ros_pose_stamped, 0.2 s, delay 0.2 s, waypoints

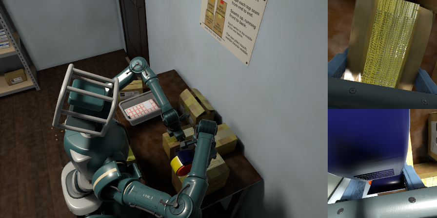R 402 -251 1000, 0 0 -100, 0 100 0, 58. L 427 -13 842, 26 0 -97, -2 -100 0, 99. Base. Camera 43 -683 1895, 28 63 -73, 91 -42 -2
right_pose: {position: {x: 0.4021, y: -0.2511, z: 0.9996}, orientation: {x: -0.002, y: -1.000, z: 0.002, w: 0.001}}
right_gripper: {position: 0.0576}
left_pose: {position: {x: 0.4275, y: -0.0135, z: 0.8419}, orientation: {x: -0.992, y: 0.008, z: -0.129, w: 0.001}}
left_gripper: {position: 0.0987}
base: {forward: 0.0000, left: 0.0000, turn_left: 0.000}

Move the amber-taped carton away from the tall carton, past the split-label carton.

right_pose: {position: {x: 0.4026, y: -0.2517, z: 1.0005}, orientation: {x: -0.002, y: -1.000, z: 0.002, w: 0.002}}
right_gripper: {position: 0.0478}
left_pose: {position: {x: 0.4276, y: -0.0135, z: 0.8758}, orientation: {x: -0.992, y: 0.005, z: -0.130, w: 0.000}}
left_gripper: {position: 0.0943}
base: {forward: 0.0006, left: -0.0002, turn_left: 0.001}
